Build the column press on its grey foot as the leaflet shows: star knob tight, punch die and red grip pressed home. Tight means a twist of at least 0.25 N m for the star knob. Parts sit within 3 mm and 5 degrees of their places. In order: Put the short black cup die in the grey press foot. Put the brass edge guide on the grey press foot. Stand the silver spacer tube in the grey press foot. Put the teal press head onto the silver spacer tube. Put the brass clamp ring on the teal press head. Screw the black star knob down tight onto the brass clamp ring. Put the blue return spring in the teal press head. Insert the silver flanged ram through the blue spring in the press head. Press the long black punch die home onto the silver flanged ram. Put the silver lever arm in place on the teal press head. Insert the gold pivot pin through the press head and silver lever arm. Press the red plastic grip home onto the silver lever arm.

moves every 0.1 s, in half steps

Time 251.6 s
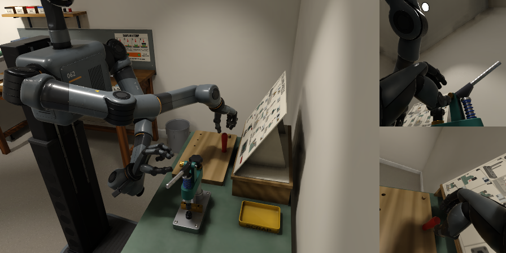C529 R529645515500600500581499559041t517518623i526576625m506575624r487540567e438585446 L473629432594497466495597477028t517476624i526431625m506431624r487459566e439630526

R501530502e502496512
R502532499e502496512
R502530499e503500514
R500526500t500503500i500498500m500498500e501500511
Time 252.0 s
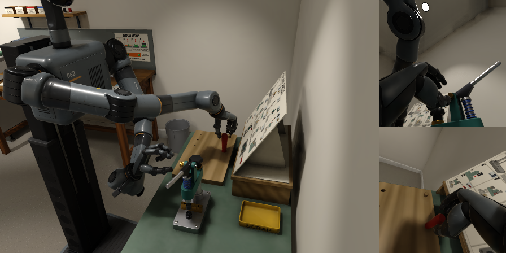C529 R529652515500600500581500559041t517518623i526576625m506575624r487540567e439584448 L473629432594497466494597477028t517476624i526431625m506431624r487459566e439630526

R498518501t500505500i500495500m500495500e501498506
R500510500e504496507
Rt500504500i500495500m500495500e503498505
Rt500503500i500495500m500495500
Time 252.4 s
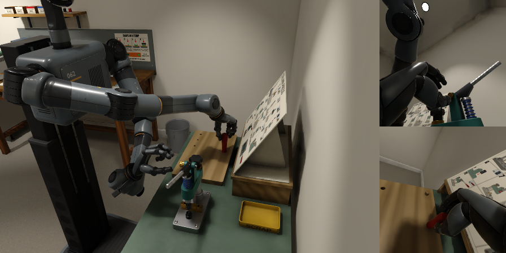C529 R529655515500600500581499559032t517523623i526571625m506571624r487540567e439584450 L473629432594497466494597477028t517476624i526431625m506431624r487459566e439630526

Rt500503500i500495500
Rt500503500i500495500m500495500
Rt500504500i500495500m500495500
Rt500504500i500495500
